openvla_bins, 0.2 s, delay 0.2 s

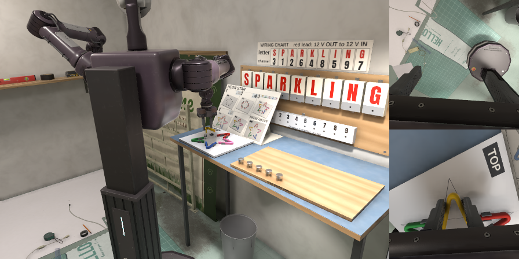R 77 -12 1553, 6 94 33, 96 -14 23, 32. L -516 -229 1445, 5 94 33, 91 9 -40, 110. Base. Camera 571, -5 -94 -33

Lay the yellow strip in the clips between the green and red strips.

128 129 128 128 128 128 57 128 128 128 128 128 128 255 128 128 128
